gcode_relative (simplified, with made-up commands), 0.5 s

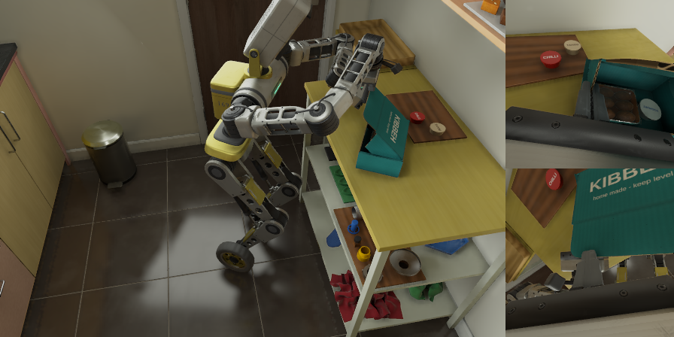R 437 83 238, 11 34 -93, 0 -94 -35, 0. L 483 136 119, 89 -1 -46, -2 -100 -2, 1. Base. Camera 491 -1145 1043, -28 64 -72, 93 36 -4

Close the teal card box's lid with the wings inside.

T2 G91 G1 X-6.0 Y1.0 Z4.0 A0.0 B3.0 C-1.5 S18.4
